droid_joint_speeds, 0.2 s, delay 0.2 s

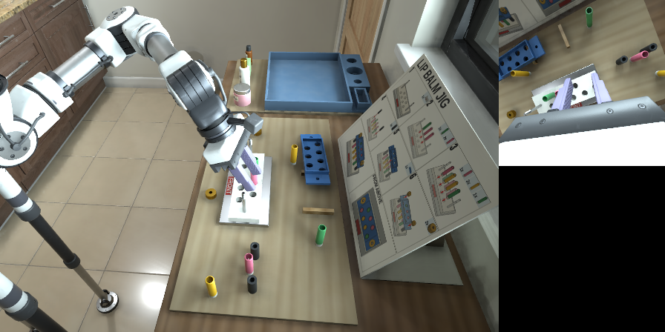R joints -34 104 79 118 93 75 -49, 685 -256 129, 36 -29 -89, -64 -77 -1, 36. Torso joints 603. Camera 509 -675 612, 27 66 -70, 92 -40 -3

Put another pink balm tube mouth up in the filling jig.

[0.43, -0.22, -0.04, -0.34, -0.40, 0.02, 1.44, 0.67, 0.000]
